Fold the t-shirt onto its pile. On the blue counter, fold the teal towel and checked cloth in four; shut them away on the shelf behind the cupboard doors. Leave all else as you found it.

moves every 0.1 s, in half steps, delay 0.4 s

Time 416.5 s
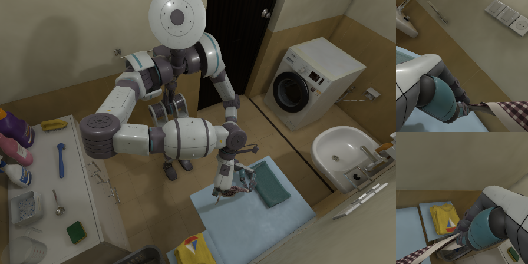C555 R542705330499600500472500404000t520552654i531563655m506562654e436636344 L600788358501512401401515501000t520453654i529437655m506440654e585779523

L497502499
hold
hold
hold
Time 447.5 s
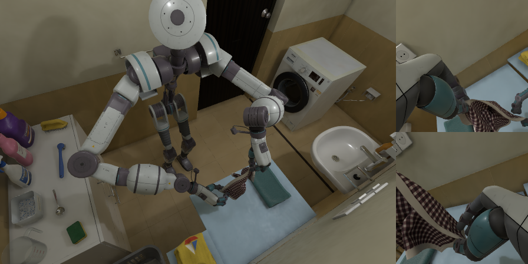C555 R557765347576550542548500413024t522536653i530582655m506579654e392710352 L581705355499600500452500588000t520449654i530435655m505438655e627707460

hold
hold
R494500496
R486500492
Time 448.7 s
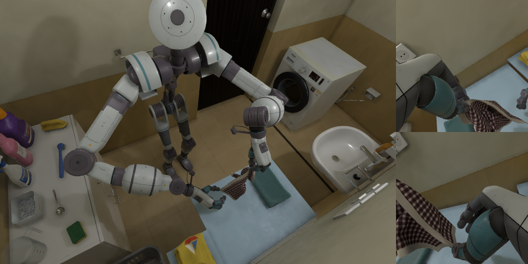C555 R551767343576550541548500412032t522532653i530584654m506584654e387709355 L581705355499600500452500588000t520449654i530435655m505438655e627707460

R495516498
R497508499
hold
hold
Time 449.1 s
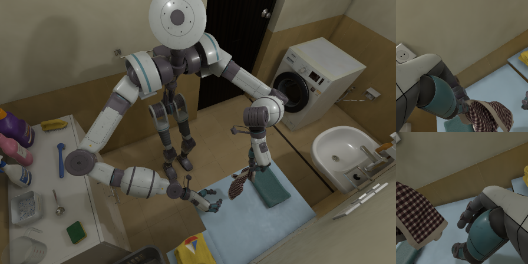C555 R548775341576550542548500412032t522532653i530584654m506584654e386714357 L581706355499600500452500588000t520449654i530435655m505438655e627707460

hold
hold
hold
hold
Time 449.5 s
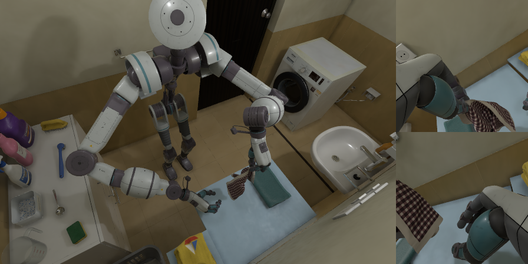C555 R547777341576550541548500412032t522532653i530584654m506584654e385716358 L581705355499600500452500588000t520449654i530435655m505438655e627707460

hold
hold
hold
hold
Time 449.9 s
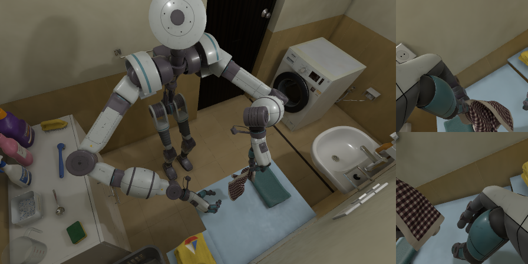C555 R547777341576550541548500412032t522532653i530584654m506584654e385716358 L581705355499600500452500588000t520449654i530435655m505438655e627707460

hold
hold
hold
hold
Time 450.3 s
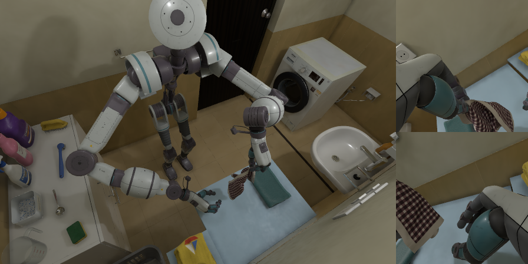C555 R547777341576550541548500412032t522532653i530584654m506584654e385716358 L581705355499600500452500588000t520449654i530435655m505438655e627707460

hold
hold
hold
hold
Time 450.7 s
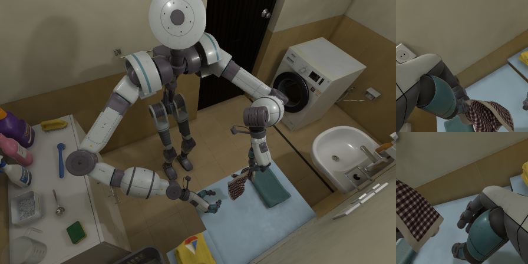C555 R547777341576550541548500412032t522532653i530584654m506584654e385716358 L581705355499600500452500588000t520449654i530435655m505438655e627707460

hold
hold
hold
hold
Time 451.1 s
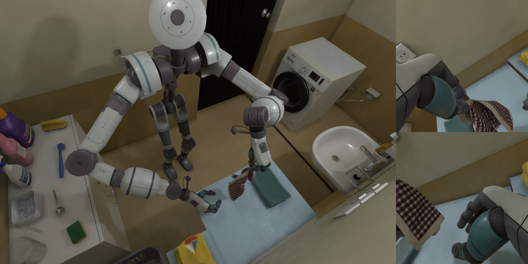C555 R547777341576550541548500412032t522532653i530584654m506584654e385716358 L581705355499600500452500588000t520449654i530435655m505438655e627707460

hold
hold
hold
hold
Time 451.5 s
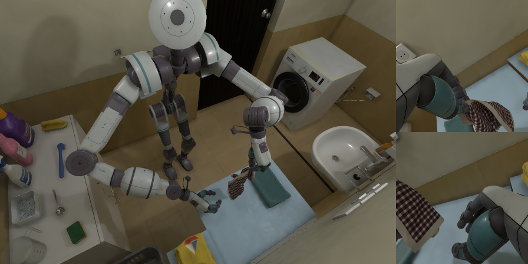C555 R547777341576550541548500412032t522532653i530584654m506584654e385716358 L581705355499600500452500588000t520449654i530435655m505438655e627707460

hold
hold
hold
hold
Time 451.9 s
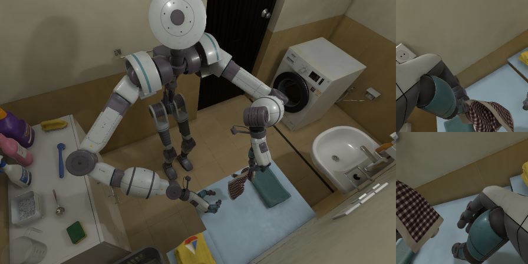C555 R547777341576550541548500412032t522532653i530584654m506584654e385716358 L581705355499600500452500588000t520449654i530435655m505438655e627707460

R500500504500502500500 L500500500501494504500e503492501
R499500509500506500500 L503500501501488508500e506484504
R497502514499512498500 L504498500501482513500e511476507
R496502517499514498500 L505502502502478516500e514472510
R495502521499516498500 L507500502503476520500e514470510
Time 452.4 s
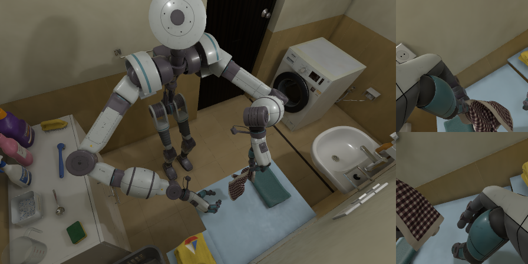C555 R547777341576550541548500412032t522532653i530584654m506584654e385716358 L581705355499600500452500588000t520449654i530435655m505438655e627707460

R494498519499518498500 L507498502502474523500e513468512
R494504524499520498500 L506500500502472523500e512472510
R496502523500520496500 L507500502502472523500
R496502523501518497500 L505500502504472522500e507488508
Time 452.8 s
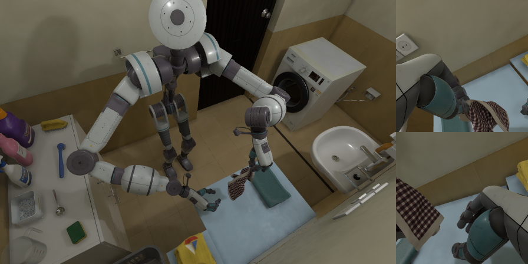C555 R547778343579549536542500409032t522532653i530584654m506584654e383721362 L581706355491600501443494582000t520449654i530435655m505438655e629702461

R495502521499518498500 L505502502504474522500e509480512
R497500520499518498500 L507498502502474523500
R496504523499520498500 L505504502503472525500e504504509
R496502523499520498500 L505504502504472522500e506496511
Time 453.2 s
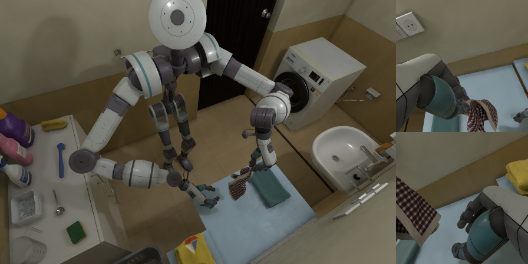C555 R546778347584548525529499404032t522532653i530584654m506584654e380730368 L581705355475597499430483569000t520449654i530435655m505438655e632698463

R497500520499518496500 L507500502504472522500e509482514
R498502522499518496500 L506500504504472522500
R498504524499518498500 L504504505502472523500
R498502524499520498500 L503502503502474523500
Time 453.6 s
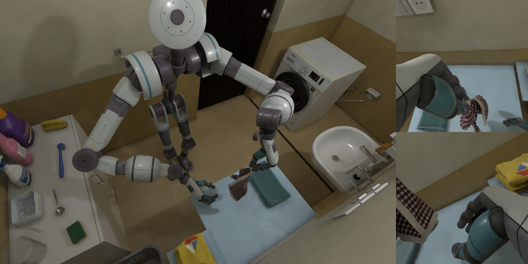C555 R545778351587548514516499401032t522532653i530584654m506584654e380737373 L582706356460591494422469554000t521449654i530435655m505438655e633696465

R501500521499520498500 L505502502504474522500
R507502523499518498500 L505502502504472522500
R509502522501518497500 L503502503504472522500e502514512
R511504524501518497500 L503502503502474523500
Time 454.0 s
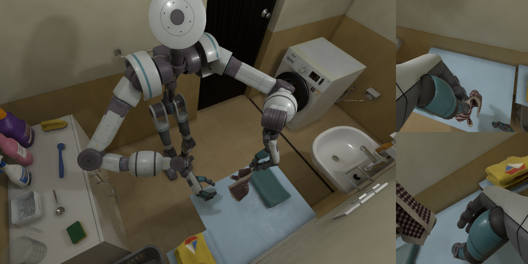C555 R544778354589546502503499400032t522532653i530584654m506584654e381745379 L582706356448584487419455537000t521449654i530435655m505438655e634696468

R513502523499520498500e537546524 L504502505502474523500
R516502524499520498500e542546525 L504504505504472522500
R516502524499518498500e540546527 L503502503504472522500
R513502523499518498500e542546531 L501500504502474523500
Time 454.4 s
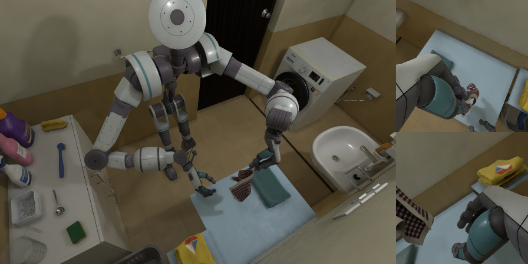C555 R544779358589545490489499401032t522532653i530584654m506584654e385753384 L583706356438575477421442521000t521449654i529435655m505438655e634700469

R513504523499518498500e542546533 L500506504504474522500
R515502522499518498500e544542532 L501502504503474520500
R512502521499516498500e542536531 L501502504503476518500
R508502516499514498500e533528526 L503502503502482516500
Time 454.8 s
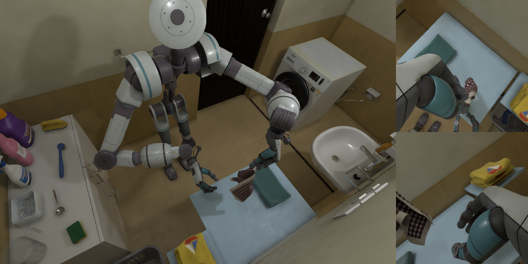C555 R547779362587544478476500403032t522532653i530584654m506584654e392762390 L583705356432565466429429505000t520449654i530434656m505438655e634703472

R507502512499510498500 L501502502501486513500
R505500507500506500500
L500502500501498502500
hold
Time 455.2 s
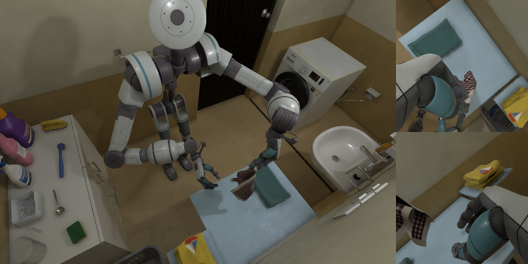C555 R549779366585543468464500407032t522532653i530584654m506584654e401771396 L583706357431556454441420491000t521449654i530434656m505438655e634707475

hold
hold
hold
hold
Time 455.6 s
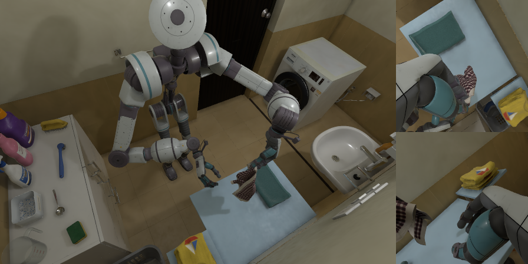C555 R550780368583542463460500409032t522532653i530584654m506584654e404774399 L583706357431552450446417488000t521448654i530434656m505438655e634709476

Lt504471488
hold
hold
hold
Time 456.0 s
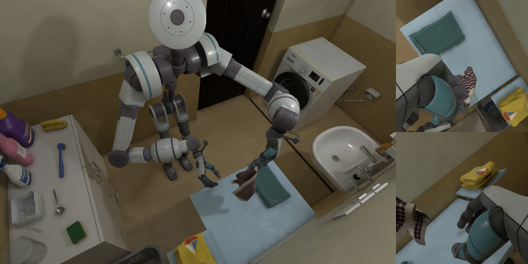C555 R550780368583542463460500408032t522532653i530584654m506584654e404774399 L583706357431552450446417488000t521448654i529434656m505438655e634709476

hold
hold
hold
hold
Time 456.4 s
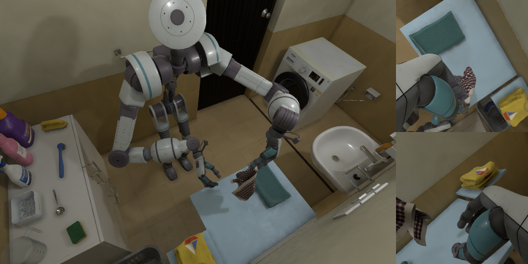C555 R550780368583542463460500408032t522532653i530584654m506584654e404774399 L583706357431552450446417488000t520448654i530434656m505438655e634709476

hold
hold
hold
hold
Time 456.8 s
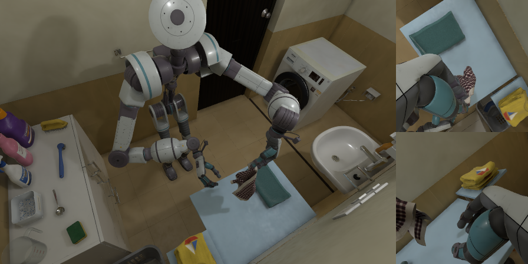C555 R550780368583542463460500408032t522532653i530584654m506584654e404774399 L583706357431552450446417488000t520448654i530434656m505438655e634709476

hold
hold
hold
hold
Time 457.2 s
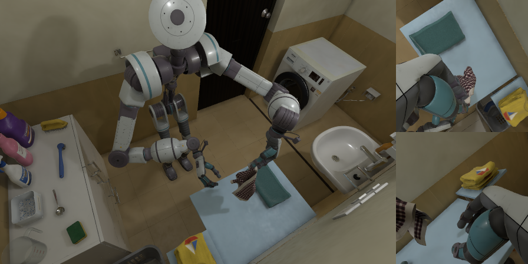C555 R550780368583542463460500408032t522532653i530584654m506584654e404774399 L583706357431552450446417488000t520448654i530434656m505438655e634709476

hold
hold
hold
hold
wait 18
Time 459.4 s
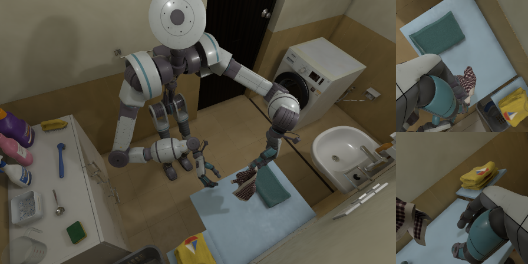C555 R550780368583542463460500408032t522532653i530584654m506584654e404774399 L583706357431552450446417488000t520448654i530434656m505438655e634709476

hold
hold
hold
hold
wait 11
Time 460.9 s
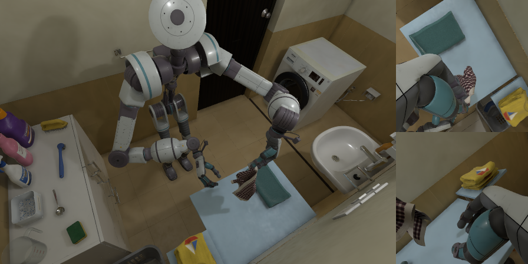C555 R550780368583542463460500408032t522532653i530584654m506584654e404774399 L583706357431552450446417488000t521448654i529434656m505438655e634709476

hold
hold
hold
hold
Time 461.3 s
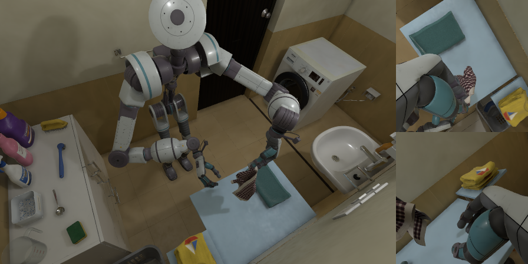C555 R550780368583542463460500408032t522532653i530584654m506584654e404774399 L583706357431552450446417488000t521448654i529434656m505438655e634709476

hold
hold
hold
hold
hold
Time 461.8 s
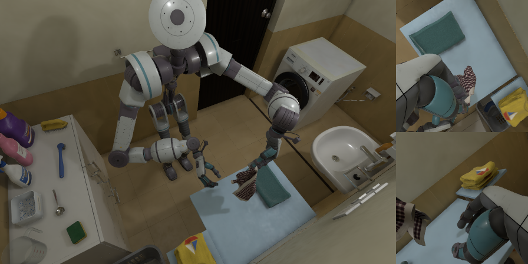C555 R550780368583542463460500408032t522532653i530584654m506584654e404774399 L583706357431552450446417488000t521448654i529434656m505438655e634709476

hold
hold
hold
hold
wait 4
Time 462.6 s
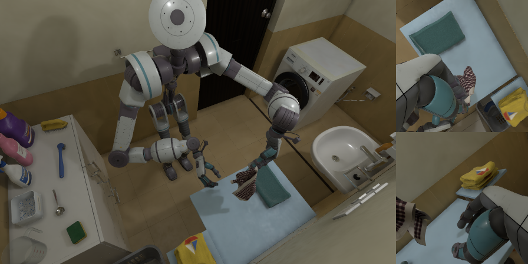C555 R550780368583542463460500408032t522532653i530584654m506584654e404774399 L583706357431552450446417488000t521448654i529434656m505438655e634709476

hold
hold
hold
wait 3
R504500500499502498500
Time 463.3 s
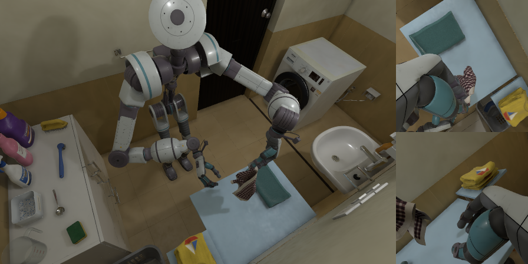C555 R550780368583542463460500408032t522532653i530584654m506584654e404774399 L583706357431552450446417488000t521448654i529434656m505438655e634709476

R509500501499506498500
R514500503497510497500
R519498506497514497500
R522498507497516497500
R524496506497518497500
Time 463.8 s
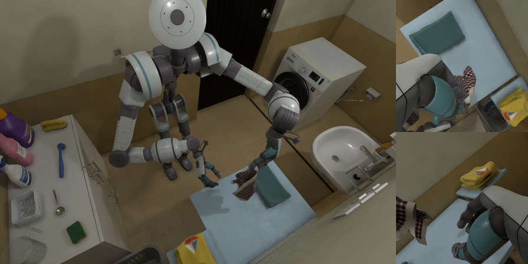C555 R550780368583542463459500409032t522532653i530584654m506584654e405774399 L583706357431552450446417488000t521448654i529434656m505438655e634709476

R524496506496518495500e556524524
R524498506496518495500e557522521
R524498506496518495500
R526498505497518497500
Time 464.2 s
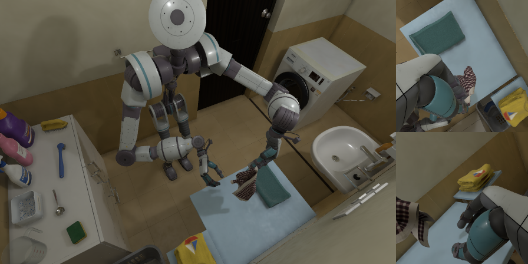C555 R554779368579539454450499413032t522532653i530584654m506584654e412779404 L583706357431552450446417488000t521448654i529434656m505438655e634709476

R526496505497518497500
R524496506496518495500e556522545
R524498506496518495500e553522555
R524500508496516495500e555520554
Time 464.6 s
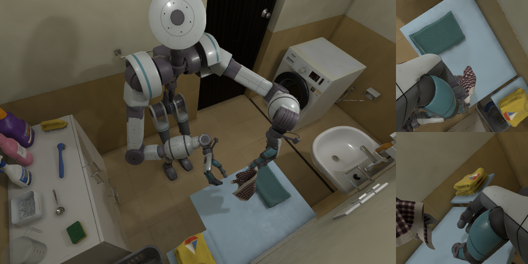C555 R559779369574536443439499420032t522532653i530584654m506584654e423784409 L583706357431552450446417488000t521448654i529434656m505438655e634709476

R526496505497518497500
R524500506497518497500
R530496499496518495500
R534498494496518495500
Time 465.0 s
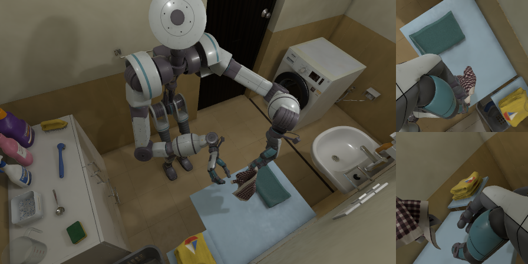C555 R563778369567532433430499429032t522532653i530584654m506584654e435788417 L583706357431552450446417488000t521448654i529434656m505438655e634709476

R536496488497516497500
R536496487497514497500
R529498487497512497500
R522500491499508498500
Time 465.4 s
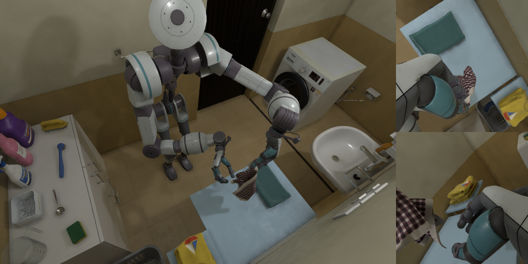C555 R569777370559529425421500438032t522532653i530584654m506584654e447790424 L583706357431552450446417488000t521448654i529434656m505438655e634709476

R513498495500504500500
hold
hold
hold
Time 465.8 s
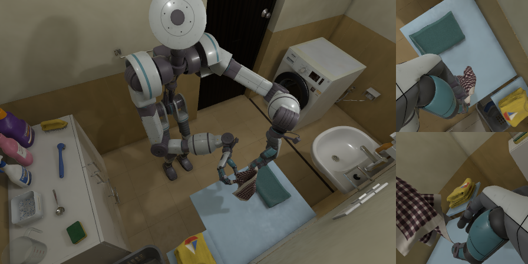C555 R575777367552526418416500446032t522532653i530584654m506584654e459789427 L584706357431552450446417488000t521448654i529434656m505438655e634709476

R502502493e503496490
R507502485e506496487
R511502479e510494488
R512504476e511494489
R513500474e514492486
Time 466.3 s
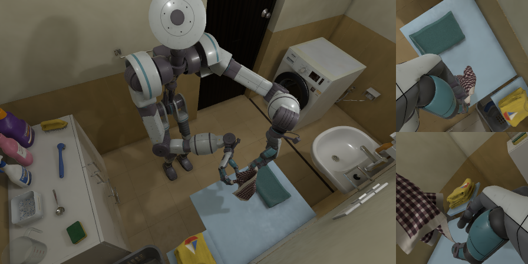C555 R576777367551526418415500447032t522532653i530584654m506584654e462789427 L583706357431552450446417488000t521448654i529434656m505438655e634709476

R515502471
R513502474
R511502479
R509500484
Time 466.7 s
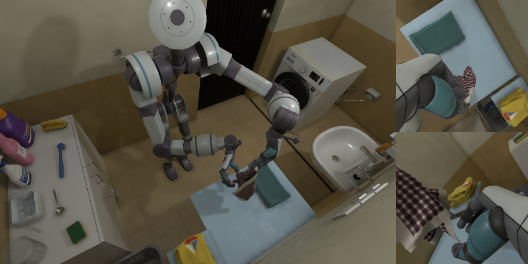C555 R578777363551526418415500447032t522532653i530584654m506584654e464788425 L583706357431552450446417488000t521448654i529434656m505438655e634709476

R507500489
hold
hold
R500500500
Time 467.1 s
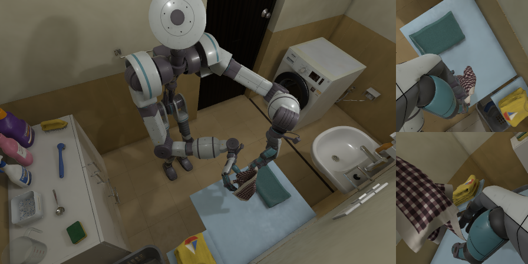C555 R581778357551526418415500447032t522532653i530584654m506584654e466786422 L583706357431552450446417488000t521448654i529434656m505438655e634709476

hold
Rt500501500i500499500m500499500
Rt500505500i500496500m500495500
hold
Ri500495500m500495500
Rt499504500i500495500m500495500
Ri500495500m500495500
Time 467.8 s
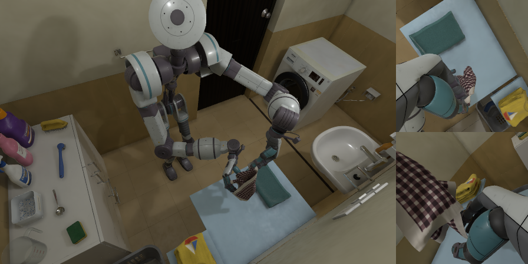C555 R582777356551526418415500447031t522532653i530584654m506584654e467786422 L583706357431552450446417488000t521448654i529434656m505438655e634709476

Rt500504500i500495500m500495500
Rt500504500i500495500m500495500
Rt500504500i500495500m500495500
Rt500504500i500495500m500495500
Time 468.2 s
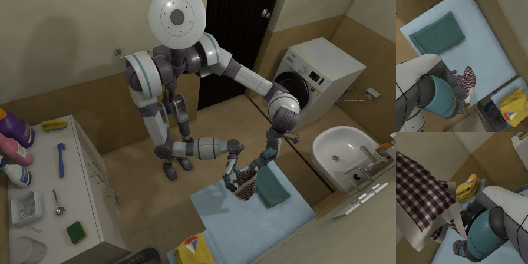C555 R582777356551526418415500447019t521538653i530578655m506577654e467786422 L583706357431552450446417488000t521448654i529434656m505438655e634709476

Rt500504500i500495500m500495500
Rt500504500i500495500m500495500
Rt500504500i500495500m500495500
Rt500504500i500495500m500496500
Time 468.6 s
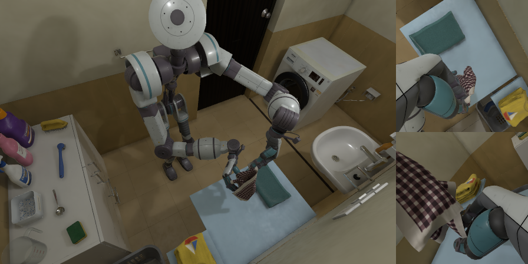C555 R582777356551526418415500447009t521542653i530572655m506571654e467786422 L583706357431552450446417488000t521448654i529434656m505438655e634709476

Rt500505500i500494500m500495500
Rt500505500i500494499m500496500
Rt500506500
Rt500504499
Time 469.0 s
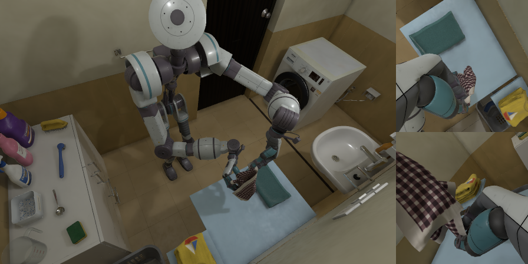C555 R582777356551526418415500447000t522547653i530566655m506565655e467786422 L583706357431552450446417488000t521448654i529434656m505438655e634709476

Rt501515495i499489496m500495498
Rt503525491i499482493m501492496
Rt504532487i499478491m501490495
Rt504531487m501491495
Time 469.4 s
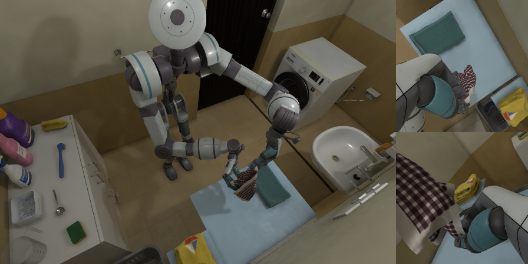C555 R582777356551526418415500447000t521547655i530565656m506562655e467786422 L583706357431552450446417488000t521448654i529434656m505438655e634709476

hold
hold
Ri501479491
hold
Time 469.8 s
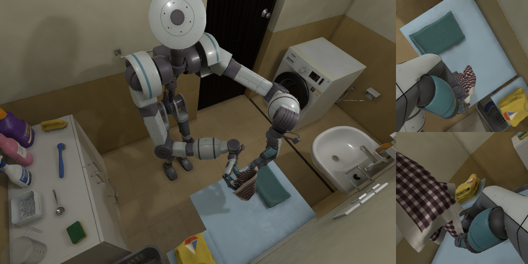C555 R582777356551526418415500447000t520548654i529563655m506560655e467786422 L583706357431552450446417488000t521448654i529434656m505438655e634709476

hold
hold
hold
hold
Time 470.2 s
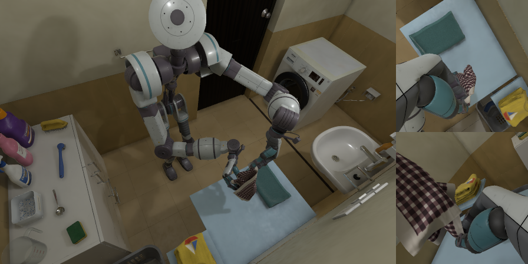C555 R582777356551526418415500447000t520548654i529563655m506560655e467786422 L583706357431552450446417488000t521448654i529434656m505438655e634709476

hold
hold
hold
hold
